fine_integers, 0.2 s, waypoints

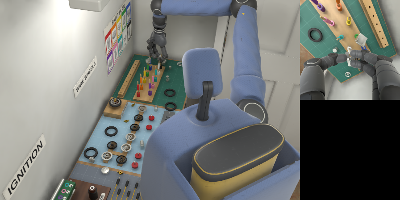R 875 -304 126, 3 1 -100, 98 18 3, 7, tips 0 -19 160, 15 10 159, -15 12 159. Base. Camera -551 519 1249, 66 -36 -66, -47 -88 1
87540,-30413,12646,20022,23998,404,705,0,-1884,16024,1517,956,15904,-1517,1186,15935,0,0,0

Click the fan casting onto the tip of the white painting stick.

87715,-30766,12748,21227,25365,2713,0,0,-1512,15816,1517,971,15898,-1517,821,15798,-1,6,-2
